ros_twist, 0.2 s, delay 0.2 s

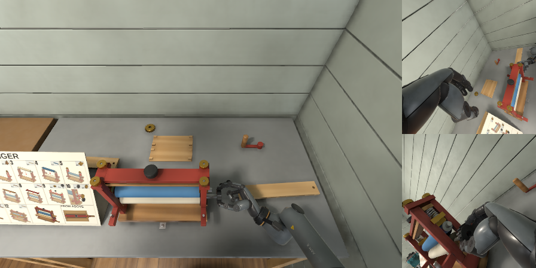R 388 -72 110, 0 100 0, 99 0 17, 35, tips 16 20 123, 26 71 125, 6 73 125, -14 43 56. L 375 350 608, 1 0 -100, -82 57 -1, 37, tips 17 -20 124, 26 -74 125, 6 -74 125, -13 -40 67. Base. Head 0 50. Camera 126 0 771, 64 0 -77, 0 -100 0

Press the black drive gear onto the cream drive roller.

right_twist: {linear: {x: -0.001, y: 0.015, z: -0.002}, angular: {x: 0.00, y: 0.00, z: 0.00}}
right_gripper: {position: 0.020}
right_thumb: {thumb_x: 0.000, thumb_y: 0.000, thumb_z: 0.000}
right_index: {index_x: 0.000, index_y: 0.000, index_z: 0.000}
right_middle: {middle_x: 0.000, middle_y: 0.000, middle_z: 0.000}
right_ring: {ring_x: 0.000, ring_y: 0.000, ring_z: 0.000}
left_twist: {linear: {x: 0.000, y: 0.000, z: 0.000}, angular: {x: 0.00, y: 0.00, z: 0.00}}
left_gripper: {position: 0.037}
left_thumb: {thumb_x: 0.000, thumb_y: 0.000, thumb_z: 0.000}
left_index: {index_x: 0.000, index_y: 0.000, index_z: 0.000}
left_middle: {middle_x: 0.000, middle_y: 0.000, middle_z: 0.000}
left_ring: {ring_x: 0.000, ring_y: 0.000, ring_z: 0.000}
cmd_vel: {linear: {x: 0.000, y: 0.000}, angular: {z: 0.00}}
head: {pan: 0.00, tilt: 0.00}
